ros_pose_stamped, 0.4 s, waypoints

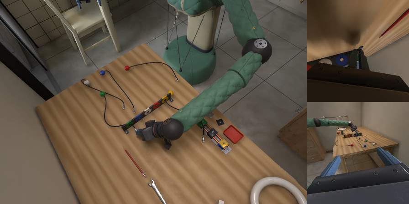R 681 -247 948, 35 92 -16, 93 -32 18, 110. L 967 538 788, 40 -66 -64, 86 4 51, 7. Camera 1080 892 1642, -27 -43 -86, -74 66 -10
right_pose: {position: {x: 0.6808, y: -0.2465, z: 0.9479}, orientation: {x: -0.582, y: -0.489, z: -0.566, w: 0.319}}
right_gripper: {position: 0.1100}
left_pose: {position: {x: 0.9668, y: 0.5378, z: 0.7880}, orientation: {x: 0.691, y: 0.585, z: -0.064, w: 0.420}}
left_gripper: {position: 0.0072}

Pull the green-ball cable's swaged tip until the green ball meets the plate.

right_pose: {position: {x: 0.6804, y: -0.2462, z: 0.9482}, orientation: {x: -0.582, y: -0.489, z: -0.567, w: 0.319}}
left_pose: {position: {x: 0.9189, y: 0.6782, z: 0.8212}, orientation: {x: 0.655, y: 0.612, z: 0.000, w: 0.443}}
left_gripper: {position: 0.0000}
